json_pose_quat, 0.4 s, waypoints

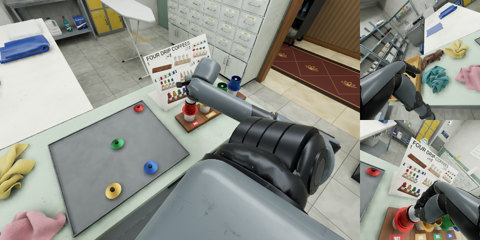R 395 -514 180, 3 -2 -100, 76 -65 4, 0, tips 17 38 123, 24 48 123, 6 60 124, -13 42 56. L 429 466 364, 0 0 -100, -98 -19 0, 96, tips 17 13 122, 29 -106 123, 6 -107 125, -18 -107 121. Base. Head -52 50. Camera 97 -60 659, 39 -50 -77, -79 -62 0
{"right": {"position": [0.395, -0.514, 0.180], "rotation": [0.017, 0.908, 0.417, 0.009], "gripper": 0.000, "thumb": [0.017, 0.038, 0.123], "index": [0.024, 0.048, 0.123], "middle": [0.006, 0.060, 0.124], "ring": [-0.013, 0.042, 0.056]}, "left": {"position": [0.429, 0.466, 0.364], "rotation": [0.003, 0.770, -0.638, 0.000], "gripper": 0.096, "thumb": [0.017, 0.013, 0.122], "index": [0.029, -0.106, 0.123], "middle": [0.006, -0.107, 0.125], "ring": [-0.018, -0.107, 0.121]}, "base": [0.000, 0.000, 0.000], "head": [-0.906, 0.881]}

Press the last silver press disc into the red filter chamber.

{"right": {"position": [0.395, -0.514, 0.162], "rotation": [0.017, 0.908, 0.418, 0.010], "thumb": [0.018, 0.047, 0.120], "index": [0.024, 0.046, 0.122], "middle": [0.006, 0.053, 0.121]}}
